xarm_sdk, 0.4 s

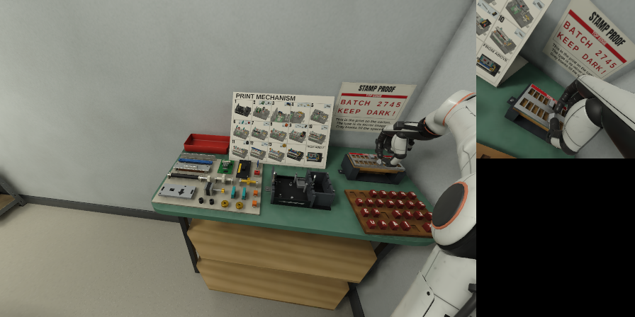R 731 -186 88, 0 0 -100, 99 13 0, 3, tips 24 49 154, 25 84 157, 9 62 96, -14 59 86, -30 57 78. Base. Camera 25 180 535, 77 22 -60, 28 -96 0
arm.set_servo_cartesian([730.5, -186.0, 88.3, 179.8, 0.2, 97.6])
arm.set_gripper_position(19)
arm.move_thumb(24.3, 48.9, 154.3)
arm.move_index(25.3, 84.3, 156.6)
arm.move_middle(9.2, 62.2, 95.9)
arm.move_ring(-14.2, 58.6, 85.6)
arm.move_little(-30.3, 56.8, 77.5)
base.move(0.0, 0.0, 0.0)

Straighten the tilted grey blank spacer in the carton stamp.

arm.set_servo_cartesian([730.0, -184.3, 88.9, 179.5, 14.2, 97.8])
arm.set_gripper_position(0)
arm.move_thumb(25.4, 52.3, 152.9)
arm.move_index(25.8, 80.9, 155.6)
arm.move_middle(9.2, 63.2, 92.3)
arm.move_ring(-14.1, 59.8, 82.0)
arm.move_little(-30.6, 58.3, 74.5)
